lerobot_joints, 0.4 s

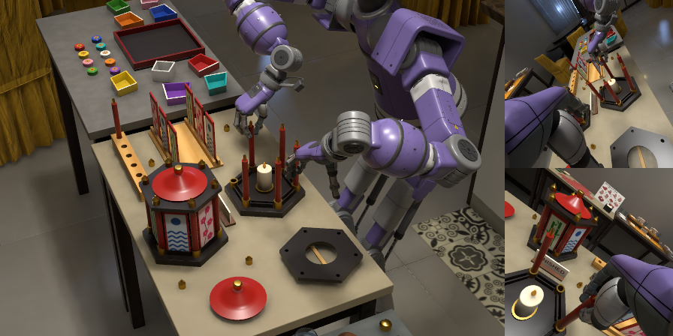R joints 130 22 -118 132 49 -80 118, 414 -16 118, 3 -1 -100, 100 1 3, 8, tips 14 34 124, 23 56 126, 6 57 125, -10 43 56. L joints 50 67 2 100 103 -99 -48, 415 364 223, 0 0 -100, -36 93 0, 96, tips 15 12 123, 21 -106 124, 4 -106 125, -13 -107 122. Torso joints 447. Base. Camera 1036 1502 1270, -30 -73 -61, -92 39 -2
{"right_j1.pos": 129.7, "right_j2.pos": 21.6, "right_j3.pos": -118.1, "right_j4.pos": 131.6, "right_j5.pos": 49.1, "right_j6.pos": -80.2, "right_j7.pos": 118.5, "right_grip.pos": 8, "right_thumb_x.pos": 14.4, "right_thumb_y.pos": 34.1, "right_thumb_z.pos": 123.9, "right_index_x.pos": 23.5, "right_index_y.pos": 56.1, "right_index_z.pos": 125.6, "right_middle_x.pos": 5.9, "right_middle_y.pos": 57.5, "right_middle_z.pos": 125.4, "right_ring_x.pos": -9.8, "right_ring_y.pos": 43.2, "right_ring_z.pos": 56.1, "left_j1.pos": 50.3, "left_j2.pos": 66.9, "left_j3.pos": 2.1, "left_j4.pos": 99.5, "left_j5.pos": 103.4, "left_j6.pos": -99.0, "left_j7.pos": -48.5, "left_grip.pos": 100, "left_thumb_x.pos": 15.0, "left_thumb_y.pos": 12.0, "left_thumb_z.pos": 123.1, "left_index_x.pos": 21.1, "left_index_y.pos": -105.7, "left_index_z.pos": 124.2, "left_middle_x.pos": 4.0, "left_middle_y.pos": -106.2, "left_middle_z.pos": 125.3, "left_ring_x.pos": -12.5, "left_ring_y.pos": -106.9, "left_ring_z.pos": 121.5, "t1.pos": 446.7, "forward.pos": 0.0, "left.pos": 0.0, "turn_left.pos": 0.0}

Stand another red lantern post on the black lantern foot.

{"right_j1.pos": 128.9, "right_j2.pos": 21.5, "right_j3.pos": -118.6, "right_j4.pos": 131.4, "right_j5.pos": 48.0, "right_j6.pos": -80.2, "right_j7.pos": 118.9, "right_grip.pos": 0, "right_thumb_x.pos": 14.4, "right_thumb_y.pos": 37.1, "right_thumb_z.pos": 122.9, "right_index_x.pos": 23.5, "right_index_y.pos": 54.1, "right_index_z.pos": 124.7, "right_middle_x.pos": 5.9, "right_middle_y.pos": 55.5, "right_middle_z.pos": 124.4, "right_ring_x.pos": -9.8, "right_ring_y.pos": 43.3, "right_ring_z.pos": 56.1, "left_j1.pos": 50.3, "left_j2.pos": 66.9, "left_j3.pos": 2.1, "left_j4.pos": 99.5, "left_j5.pos": 103.4, "left_j6.pos": -99.0, "left_j7.pos": -48.5, "left_grip.pos": 100, "left_thumb_x.pos": 15.0, "left_thumb_y.pos": 12.0, "left_thumb_z.pos": 123.1, "left_index_x.pos": 21.1, "left_index_y.pos": -105.7, "left_index_z.pos": 124.2, "left_middle_x.pos": 4.0, "left_middle_y.pos": -106.2, "left_middle_z.pos": 125.3, "left_ring_x.pos": -12.5, "left_ring_y.pos": -106.9, "left_ring_z.pos": 121.5, "t1.pos": 446.8, "forward.pos": -0.1, "left.pos": 0.1, "turn_left.pos": 0.0}
